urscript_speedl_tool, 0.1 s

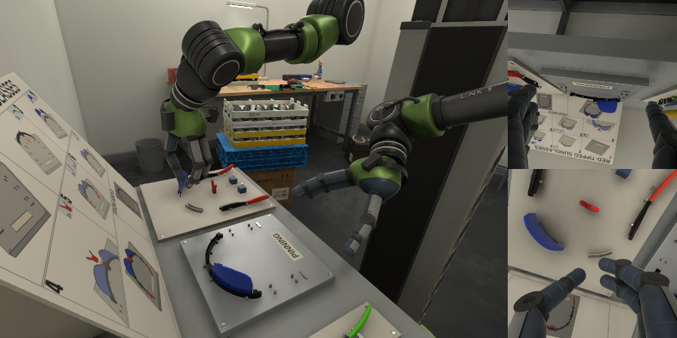R -124 242 466, -1 100 -6, 85 -3 -53, 16, tips 0 -17 145, 12 16 146, -12 16 147. L 129 262 373, -77 57 -28, 38 6 -92, 126, tips 0 75 145, 12 -74 147, -12 -74 147. Base. Camera 313, 2 43 90, 100 -4 0

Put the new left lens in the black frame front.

speedl(in_tool([0.067, -0.084, -0.005, 0.00, 0.07, -0.69]), a=5) # right
rq_move(224) # right
set_thumb([0.000, 0.000, 0.000]) # right
set_index([0.000, 0.000, 0.000]) # right
set_middle([0.000, 0.000, 0.000]) # right
speedl(in_tool([0.000, 0.000, 0.000, 0.00, 0.00, 0.00]), a=5) # left
rq_move(0) # left
set_thumb([0.000, 0.000, 0.000]) # left
set_index([0.000, 0.000, 0.000]) # left
set_middle([0.000, 0.000, 0.000]) # left
set_base([0.000, 0.000, 0.00])
